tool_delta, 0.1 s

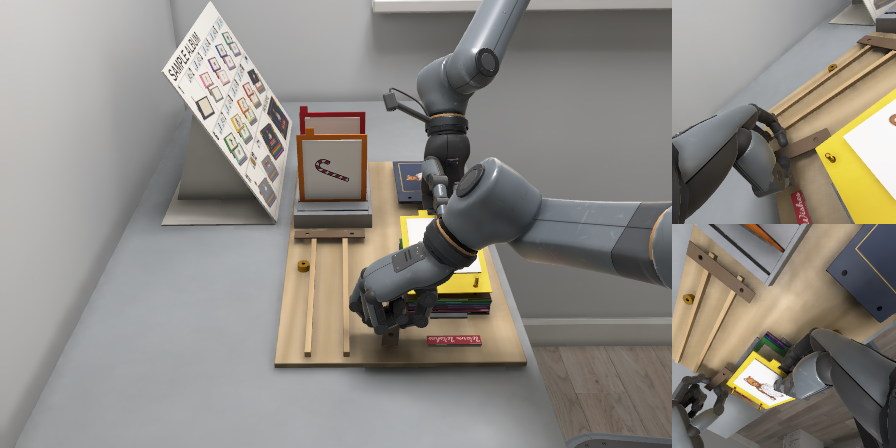R 147 507 829, -1 24 -97, 1 97 24, 3, tips 16 37 124, 24 56 126, 6 57 125, -14 43 56. L 61 553 643, 0 100 1, 100 0 5, 6, tips 17 -30 108, 25 -60 109, 6 -44 64, -14 -42 57. Base. Camera 582, -1 53 85, 100 1 0

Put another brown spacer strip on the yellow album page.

R500501498500500500503t500499500i500502500m500501500r500500500 L502501464500499504494t501488495i499511494m500499499r500499499 B500500500
